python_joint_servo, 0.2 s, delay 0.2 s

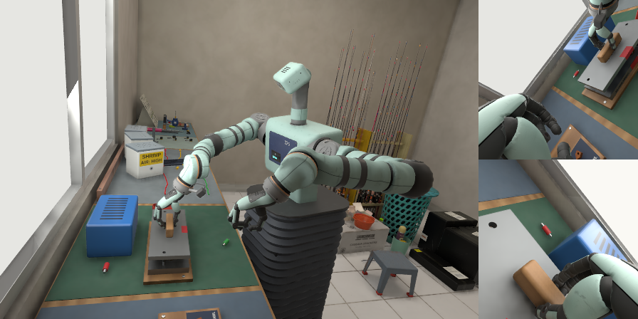R joints 90 2 -62 50 74 -101 105, 588 108 92, -13 0 -99, 98 -17 -13, 16, tips 17 25 105, 20 54 105, 6 53 103. L joints 34 99 -19 105 120 -64 14, 491 399 217, 0 0 -100, -90 43 0, 5, tips 14 -26 90, 15 -52 92, 5 -37 62. Torso joints 219. Base. Camera 819 903 569, -48 -83 -29, -88 46 12
right.servo_j([1.563, 0.037, -1.079, 0.877, 1.286, -1.766, 1.827])
right.gripper.move(0.016)
right.move_thumb(0.017, 0.025, 0.105)
right.move_index(0.020, 0.054, 0.105)
right.move_middle(0.006, 0.053, 0.103)
left.servo_j([0.591, 1.721, -0.336, 1.840, 2.086, -1.121, 0.239])
left.gripper.move(0.005)
left.move_thumb(0.014, -0.026, 0.090)
left.move_index(0.015, -0.052, 0.092)
left.move_middle(0.005, -0.037, 0.062)
torso.move(0.219)
base.move(0.000, 0.000, 0.000)

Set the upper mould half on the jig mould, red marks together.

right.servo_j([1.560, 0.035, -1.081, 0.874, 1.281, -1.760, 1.825])
right.gripper.move(0.001)
right.move_thumb(0.019, 0.060, 0.088)
right.move_index(0.018, 0.036, 0.097)
right.move_middle(0.004, 0.037, 0.094)
left.servo_j([0.588, 1.723, -0.335, 1.842, 2.086, -1.118, 0.239])
left.move_thumb(0.015, -0.027, 0.091)
left.move_middle(0.005, -0.037, 0.061)
base.move(0.000, 0.000, 0.001)
